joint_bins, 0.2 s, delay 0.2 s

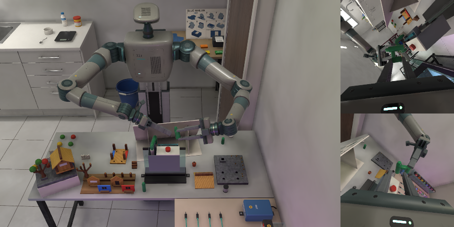R joints 89 29 -99 103 -75 20 -58, 619 122 356, 13 87 -47, 82 17 54, 39. L joints 68 49 -68 77 -31 71 157, 657 182 373, -8 -96 -26, 52 18 -84, 33. Torso joints 812. Base. Camera 1852 160 1491, -77 -2 -63, 0 100 -2

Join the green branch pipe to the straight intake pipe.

126 122 126 123 125 125 131 77 128 128 128 128 128 128 128 0 128 128 128 128
